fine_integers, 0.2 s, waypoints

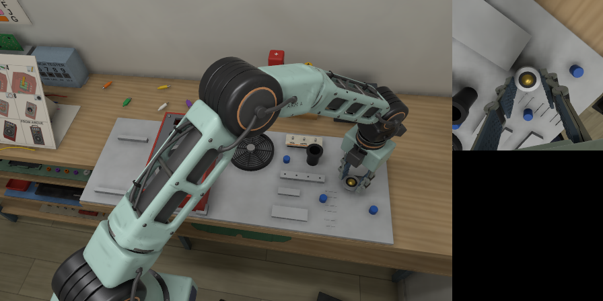R 436 -445 55, 0 0 -100, -65 -76 0, 42. Base. Camera -47 -259 862, 55 17 -82, 17 -98 -9
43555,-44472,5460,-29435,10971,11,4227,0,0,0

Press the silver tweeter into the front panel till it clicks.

43599,-44027,7460,-29404,10988,38,3371,6,10,1
